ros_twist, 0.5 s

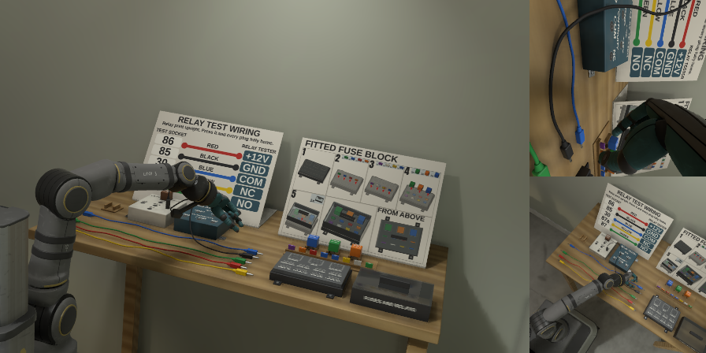R 496 -255 78, 5 -73 -68, 100 6 1, 15, tips 12 20 105, 12 58 105, 5 36 62. Base. Camera -913 -712 640, 93 26 -27, 30 -95 11

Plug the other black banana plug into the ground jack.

twist: {linear: {x: -0.010, y: -0.032, z: -0.060}, angular: {x: -0.01, y: 0.01, z: -0.07}}
gripper: {position: 0.015}
thumb: {thumb_x: 0.000, thumb_y: 0.000, thumb_z: 0.000}
index: {index_x: 0.000, index_y: 0.000, index_z: 0.000}
middle: {middle_x: 0.000, middle_y: 0.000, middle_z: 0.000}
cmd_vel: {linear: {x: 0.000, y: 0.000}, angular: {z: 0.000}}
